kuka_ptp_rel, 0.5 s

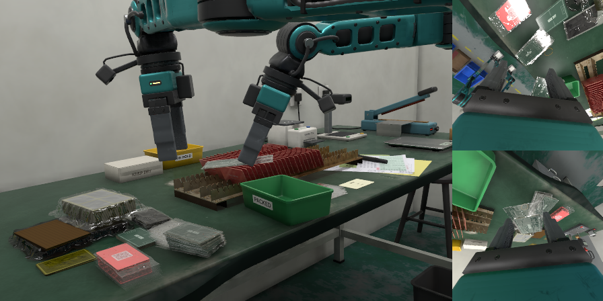R joints 91 7 -95 69 -97 62 -157, 577 68 160, 32 28 -90, -67 75 -1, 61. L joints 93 14 -91 32 96 -94 -117, 623 198 185, -6 -6 -100, 70 -71 0, 80. Torso joints 158. Camera 55 559 301, 75 -63 -18, -65 -76 -5

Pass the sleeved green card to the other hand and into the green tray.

R: PTP_REL {A1 0.24, A2 9.73, A3 -5.42, A4 7.59, A5 -11.45, A6 1.97, A7 32.95}
R: GRIP(58.0)
L: PTP_REL {A1 0.32, A2 5.25, A3 1.60, A4 -5.26, A5 -2.34, A6 -1.99, A7 -10.43}
